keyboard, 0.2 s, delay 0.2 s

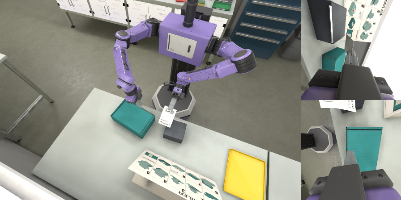R -87 787 440, 24 97 -10, -37 0 -93, 0. L 102 806 422, -42 26 -87, -11 -97 -23, 0. Base. Camera 958, -2 86 51, 100 2 0

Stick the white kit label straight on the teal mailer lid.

L> z3 B 38 -1 -3.9
